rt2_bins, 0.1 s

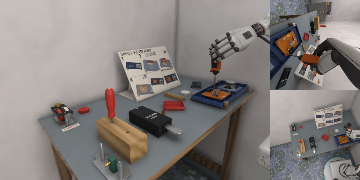R 512 -132 213, 77 7 -63, -10 99 -1, 36, tips 18 36 176, 30 93 178, 6 94 177, -17 94 173, -39 99 155. Camera 55 762 364, 77 -55 -33, -59 -80 -4

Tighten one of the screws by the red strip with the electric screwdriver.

0 128 128 126 128 128 128 216 128 128 128 128 128 128 128 128 128 128 128 128 128 128 128
